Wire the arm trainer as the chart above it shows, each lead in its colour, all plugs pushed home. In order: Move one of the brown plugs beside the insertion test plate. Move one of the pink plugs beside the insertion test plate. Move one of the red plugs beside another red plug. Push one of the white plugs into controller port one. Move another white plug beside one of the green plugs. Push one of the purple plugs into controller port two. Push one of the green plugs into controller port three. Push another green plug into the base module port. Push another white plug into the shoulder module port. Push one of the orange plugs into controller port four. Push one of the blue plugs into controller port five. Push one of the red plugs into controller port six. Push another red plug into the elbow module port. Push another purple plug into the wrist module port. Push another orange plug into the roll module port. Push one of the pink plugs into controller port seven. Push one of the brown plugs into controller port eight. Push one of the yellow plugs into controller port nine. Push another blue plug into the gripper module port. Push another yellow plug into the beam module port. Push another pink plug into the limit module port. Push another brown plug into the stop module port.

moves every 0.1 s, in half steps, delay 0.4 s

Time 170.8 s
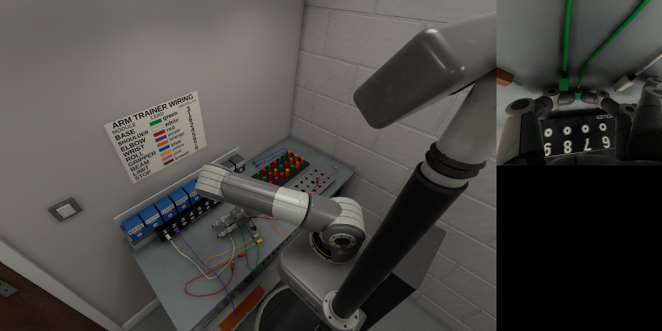C542 R473767436456584532428488431006t500481655i530618663m500511659r470609669e471627372

R500472504t500516491i500492506m500475483r500496502
R500458502i500492505r500496502e502468478
R500456500t500513493i500492505m500479487r500495502
R500462500t500510495i500492505m500484491r500494502
R500478500t500507497i500492505m500489494r500495502
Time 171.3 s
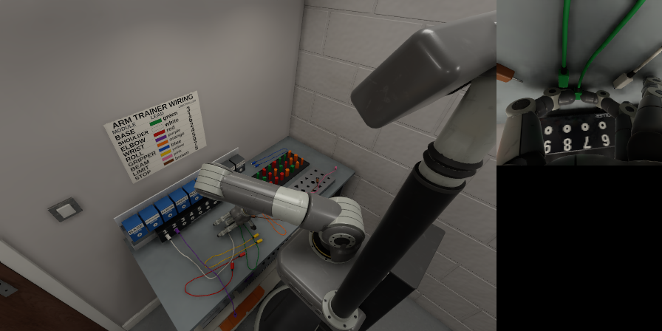C542 R473765436456584532428489432006t500482656i530613667m500512659r470598675e472625371

Ri500495503r500499501
Ri500499500m500489494r500501500
Rr500502499
R500498502i500500499r500502499
R509492511i500498501
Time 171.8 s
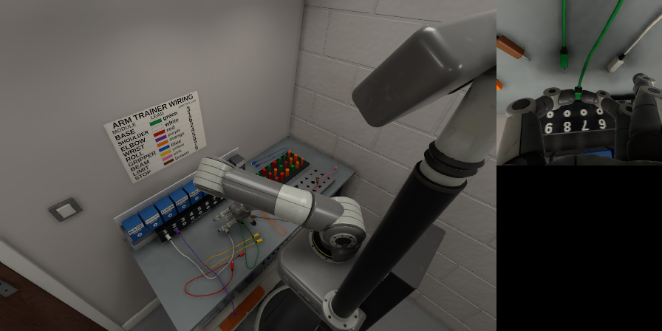C542 R473756436457584533428490432007t500482656i530601674m500512660r470591678e473616367

R521484524i500496502
R535470542500494502500
R543454558501490506500
R535436561499488506500t500508495i500498500m500488493r500501499e535462559
R518422556497488506500t500510494m500485491e539448542
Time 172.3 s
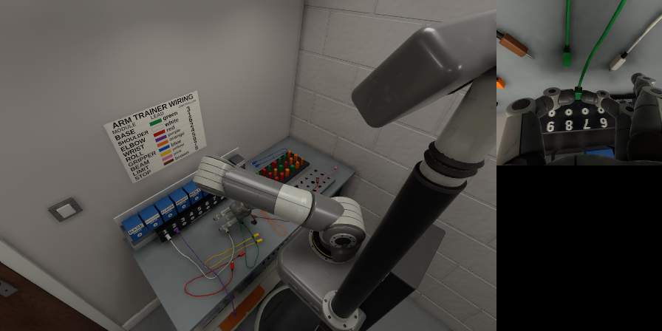C542 R475755438457584533428490432007t500481657i530599675m500512660r470593677e473616368

R495412545497488506500t500512493i500499500m500482489e539438522
R475408533496488504500t500513492m500480487e534432500
R458410519494488503500t500515491m500477485e528432479
R444414504492490501500t500516490m500475483
R434424483492492499500
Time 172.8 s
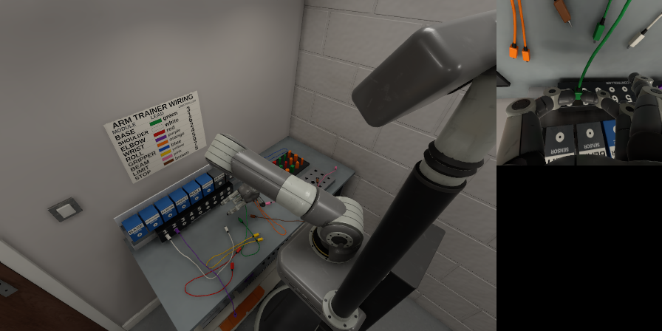C542 R482739452450582529435486425007t500482656i530595676m500512659r470594676e481607381

R430438465492494499500t500515491i500499501m500477485
R428460446490494497500t500512493i500497501m500482489r500498501e508466443
R430478431488496497500t500508495i500495502m500487493r500495502e500478442
R433494423490498497500t500508496i500497501m500488494r500497501
R437504418490498499500t500510495i500501500m500485492r500500501
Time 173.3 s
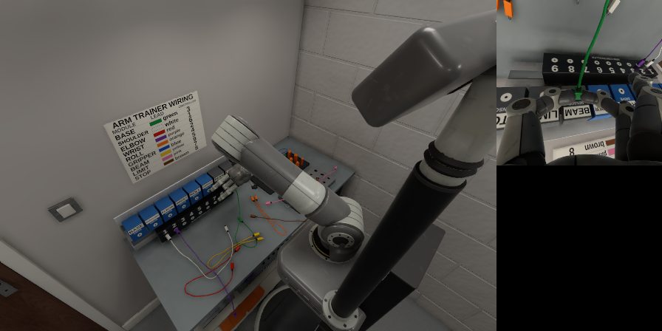C542 R468716453446582518443481420006t500482656i530595676m500512659r470594676e489589375

R439514418490500501500t500511493m500482490r500503499
R437520422490504501500m500483490r500501500e491504459
R436530431490506503500m500482490r500501499e484516464
R439540438493508507500t500513492i500501499m500480488e477526472
R442552450495510509500t500515491m500477486e470536479
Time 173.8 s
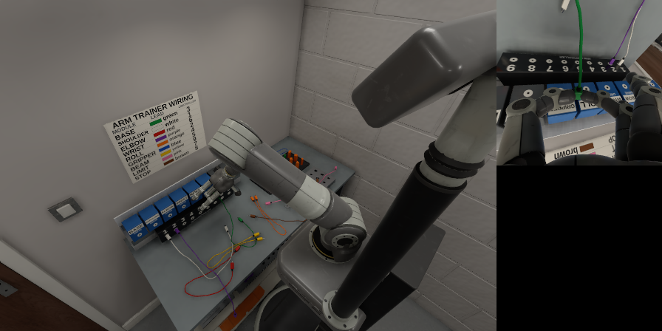C542 R450713433448585509444474421007t500482656i530592677m500512660r470592677e490582360

R447562462495512509500t500516489m500475483r500501500e464548486
R451570471497512510500
R456576481500514514500t500518489m500473483
R463576492502514514500
R468574498501514512500e463578490
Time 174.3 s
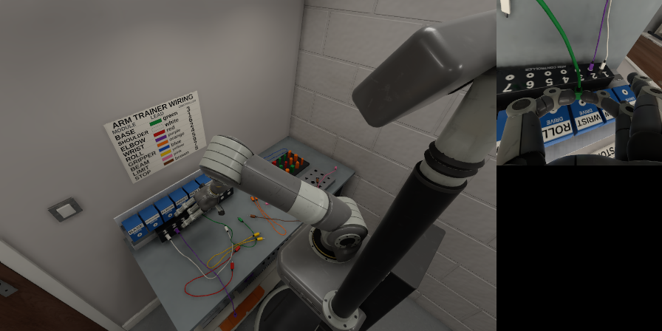C542 R433724416445583507440466428006t500482656i530594676m500512660r470594676e485587351

R476560501501510510500
R484542502501506506500
R494520505
Rt500517490m500474484
Rt500515491i500499501m500477486r500499500
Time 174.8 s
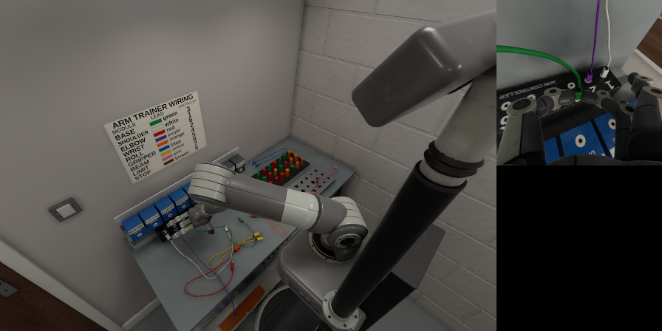C542 R421744412438577513435458436006t500483656i530594676m500512660r470594677e474606349

Rt500512493i500496502m500482490r500496501
Rt500509495m500487494
Ri500514493r500512494
Ri500517491r500517491
Ri500517490r500517491
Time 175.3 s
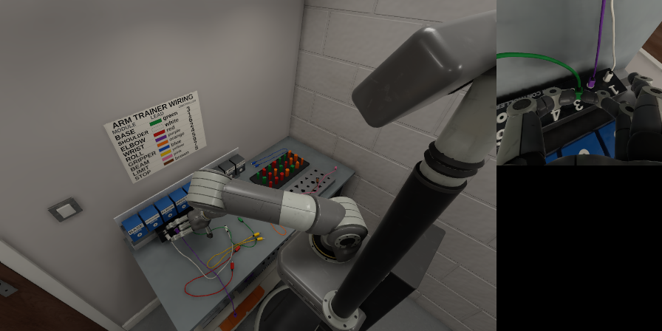C542 R420747412437576515435457438006t500483657i530594677m500512660r470593677e472612349

Ri500516489r500517489
Ri500515489r500514490
Rt500509495r500512491
Ri500507495r500508494
Ri500505497r500505496
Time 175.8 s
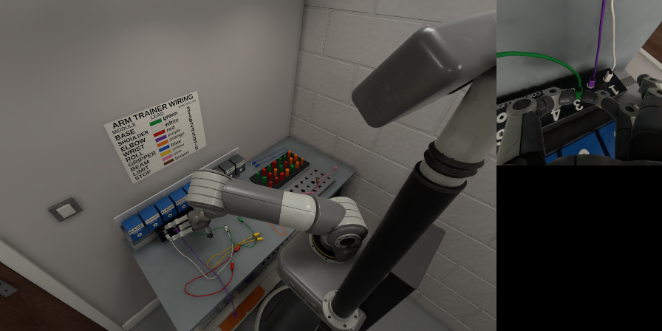C542 R420747412437576515435458437007t500482657i530609668m500512661r470608669e472612349

hold
hold
R494510505
R489520511502498500500
R486526516
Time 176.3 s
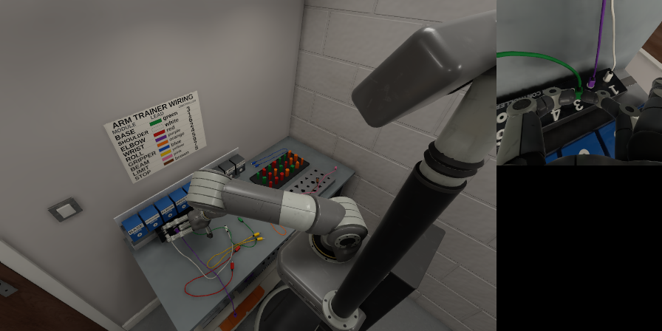C542 R420747412437576515435458437007t500482657i530625657m500512661r470624657e472612349

R486526516500498500500
R488520515
R488512515500498500500
R489506513
R491502511
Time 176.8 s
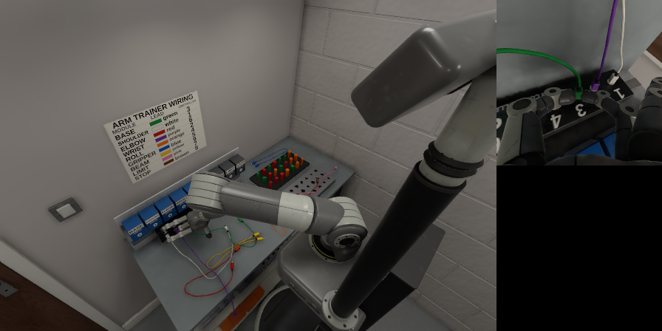C542 R417752415437576515435458436007t500482657i530623659m500512661r470624657e471616351

hold
R494500505
hold
hold
Rt500501500m500496498
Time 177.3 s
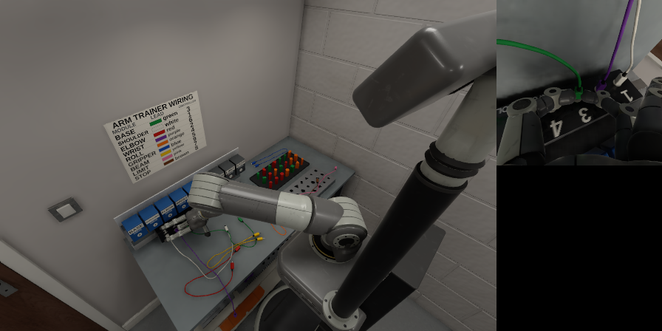C542 R415755418436576514436458436007t500482657i530623659m500512661r470624657e470620355

Rt500505499i500499501m500490495r500497503
Rt500510496i500495504m500483490r500494505
Rt500515492i500492506m500476484r500493506
Rt500517491i500492506m500473482r500492506
Rt500518490i500492506m500471480r500492506
R494500505i500492505r500492505
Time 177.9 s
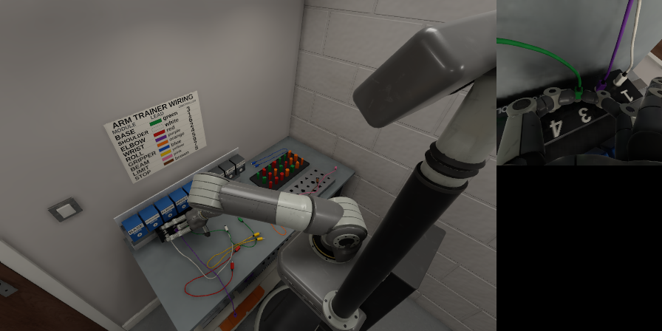C542 R415755418436576514436458436007t500482657i530622659m500512660r470623658e470620355

R492500505i500492505r500492505
R489500507i500492505r500492505
R487500511i500492505r500492505e498508500
R485500514i500492504r500492505
R481500514
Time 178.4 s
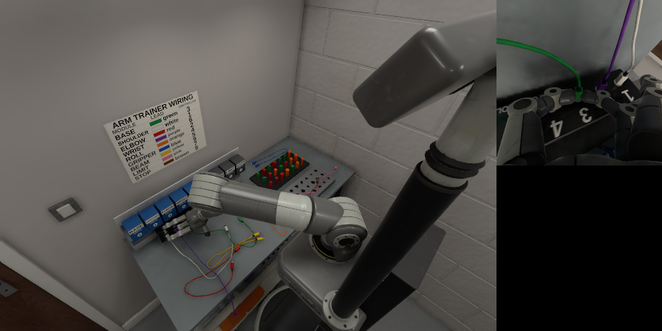C542 R415755418437576514436458436006t500483657i530609669m500512660r470611667e470620355

R482502516i500497501r500492505
R483502514i500496501r500492505
hold
R483500512
R489500507
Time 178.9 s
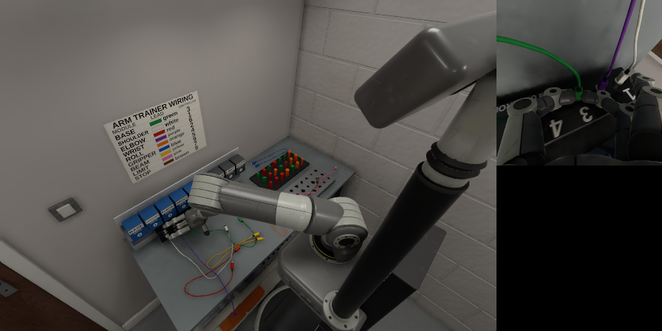C542 R414755419436576513436458436006t500483657i530598675m500512660r470607670e470621356

R494500503
R494500503
R494500503
hold
hold
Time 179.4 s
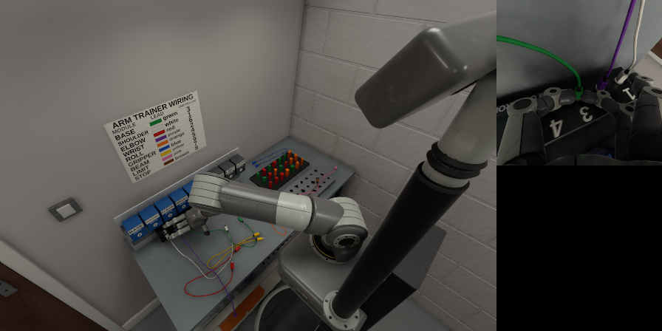C542 R414755419436575514437457436006t500483657i530594676m500512660r470607670e470621356

Rt500509495m500484491r500496502
Rt500501500m500499500r500500501
Rt500498500m500501500r500500501
Rt500497500m500502500r500499500
Rt500496500m500503500
Rt500492501i500509496m500509499r500503498
Rt500491501i500519490m500509499r500511492
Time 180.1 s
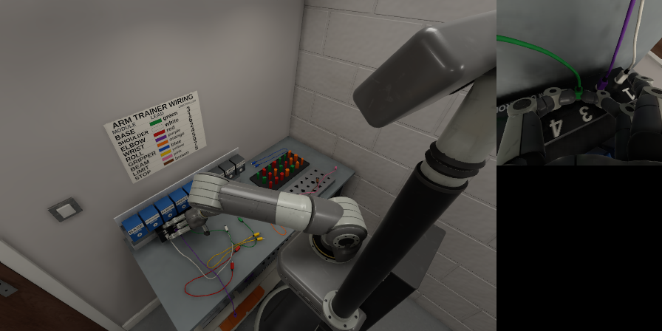C542 R414755419436575514436457436007t500482657i530594676m500513660r470607670e470621356

Rt500494500i500517490r500520483
Rt500499500i500516490r500514488
Rt500502500i500512491r500509493
Ri500510492r500506495
hold
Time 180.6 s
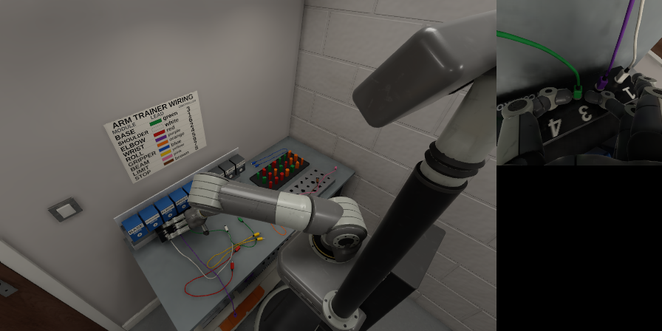C542 R413755419436576514436458436023t500474658i530603672m500521660r470610669e470621356

R506498495r500503497
R515492488r500499500
R527480485i500501499r500502498
R536468484r500505496
R547456487r500505496
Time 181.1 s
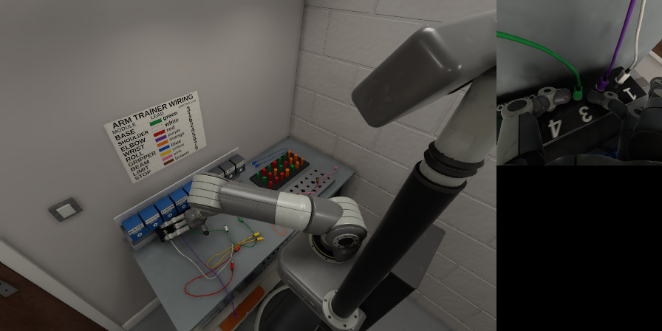C542 R413755419436576514436458436026t500474658i530623658m500524660r470623659e470621356

R556446494502498498500e519446488
R567444505503496494500e521446492
R578450516505494491500e522448500
R585460527507492491500e519460508
R592472530507490489500r500502498e513472513
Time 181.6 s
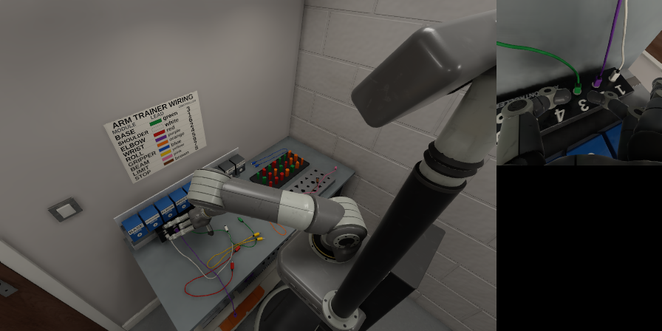C542 R421748416436576514436458436026t500474658i530624657m500524660r470625657e472612353

R596484530509490487500
R596494530511490487500
R598502529511490489500
R598504529509490489500e494514523
R594514530509490489500
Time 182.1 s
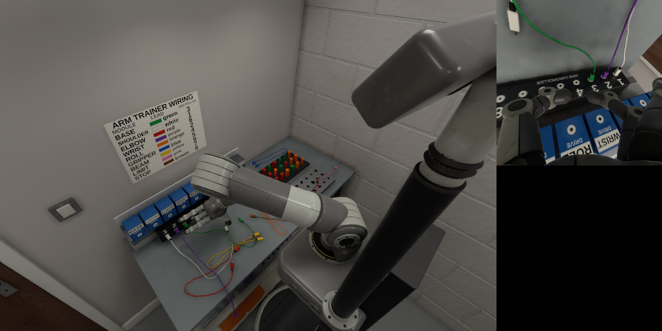C542 R443736420441579515438467429026t500474658i530624657m500524660r470623658e477600353

R589528526511492489500
R581546525511494489500
R567558521509494491500e482570540
R548558513505494493500e483568532
R529546507504496496500
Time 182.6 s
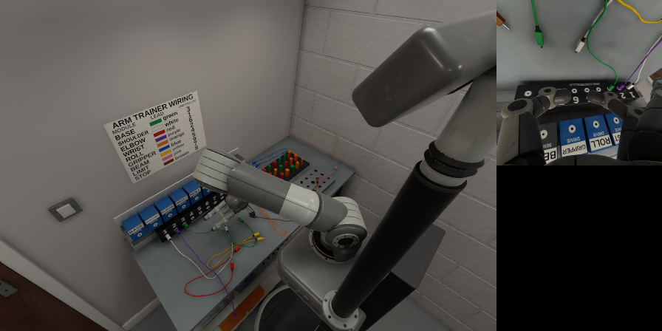C542 R470736428448584517442480421026t500474658i530624657m500524660r470623659e477603359

R515528504
R504510502502500500500
hold
hold
hold
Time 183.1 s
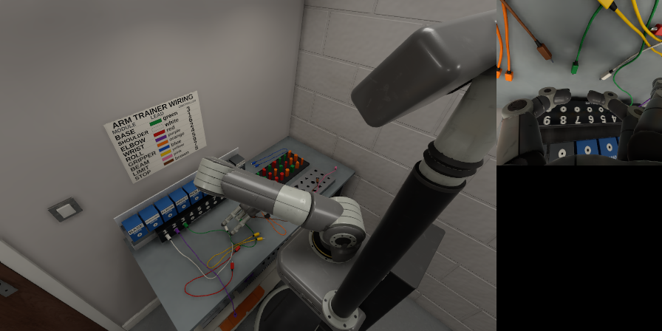C542 R486750433453586520446490416026t500474658i530624657m500524660r470623659e473618369

R494514505
R489530507
R483544510498502498500
R481552512e493544507
R487550507500502500500e492544505
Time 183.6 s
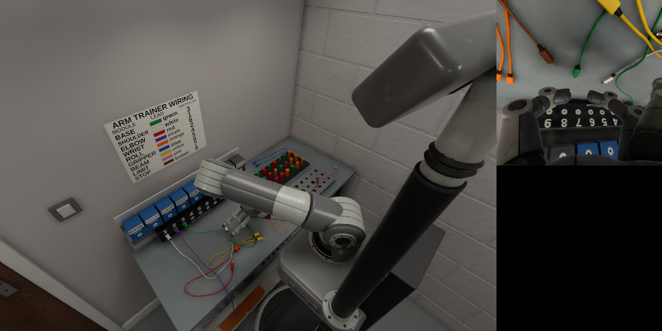C542 R486751433453586521446491416026t500474658i530624657m500524660r470623659e472620369

R496540502e494536503
R506528495
R511518491
R507508493
R504504496
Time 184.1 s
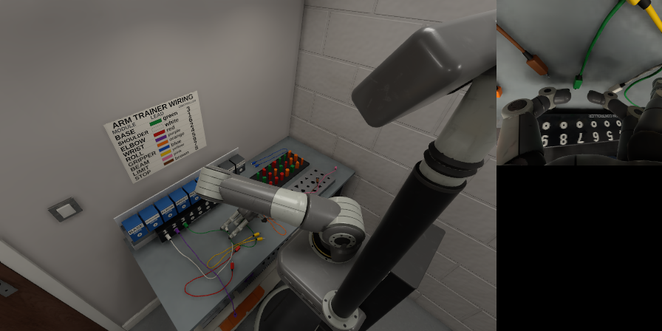C542 R482763435454586521445490417026t500474658i530624657m500524660r470623659e471629372

Ri500498502
Ri500498503
Ri500497503
hold
Rt500503501m500496501r500502498
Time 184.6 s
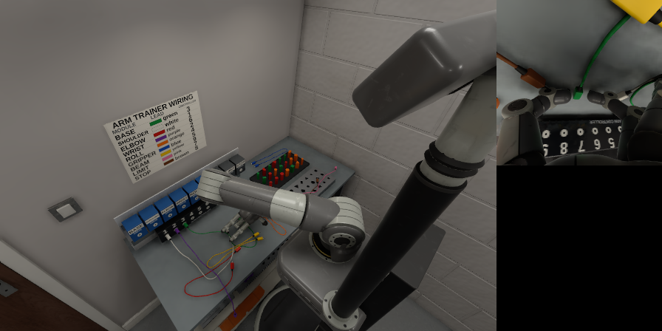C542 R484767434454586521444490417026t500475657i530626655m500524660r470623659e471633373

R500510500t500504500i500499501
R498516500t500504500m500495500
R496516498t500503501m500494500
Rm500494500
Rt500501502m500495500
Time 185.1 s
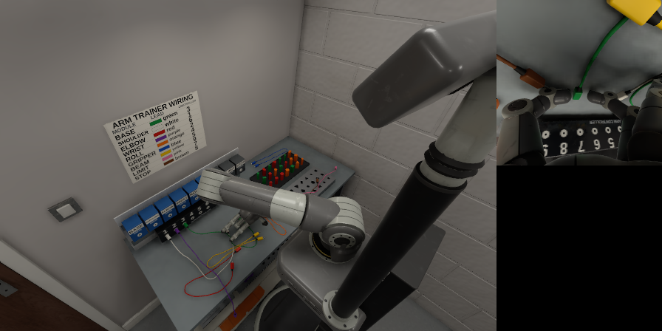C542 R484767434454586520445489417024t500475657i530625656m500523660r470623659e471633373

Rt500501502m500494500
Rt500497502m500499499
Rt500504499i500495505m500488493r500501499
Rt500512495i500492507m500478486r500497502
Rt500517492i500490509m500473481r500493505
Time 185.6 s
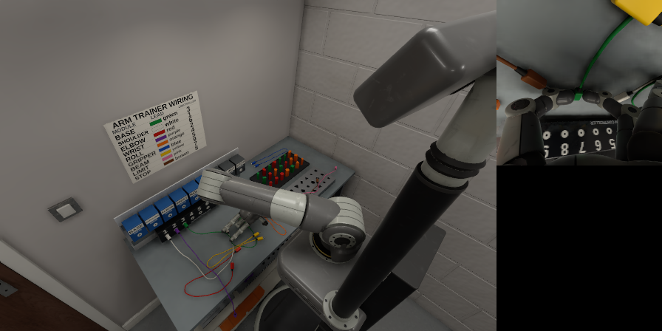C542 R484767435454586520444490418011t500480656i530628654m500515661r470622659e471633373

Ri500491508m500474482r500492506
Ri500492507r500495503
Ri500491508r500498501
Ri500493507m500473482
hold
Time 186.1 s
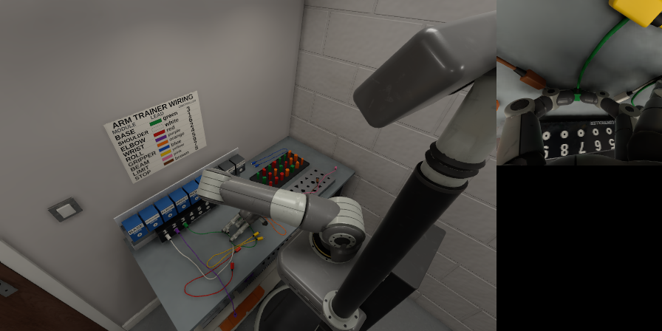C542 R484768434454586520444489418007t500481655i530628654m500511659r470615665e471633374

R498510496t500517492i500491508r500504497
R498502498i500489509
R498490498
R498472500t500517491i500488510m500472480
R500460502t500517491i500487510
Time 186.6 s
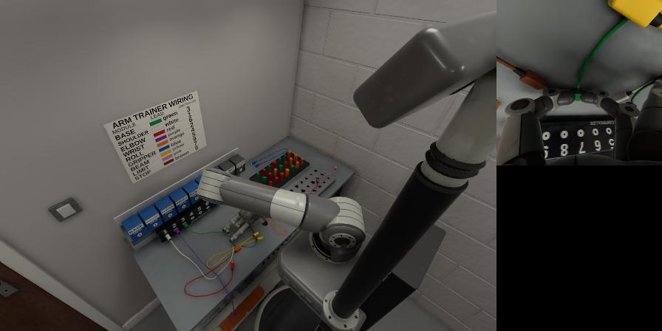C542 R484768434454586520445489417006t500481655i530627655m500511659r470603673e471633374

R498456502
R500460500t500515493i500497502m500475484r500505497e500470478
R500476500t500511495i500498501m500480488r500503498
R500494500t500508497m500485492
Ri500502499r500503498
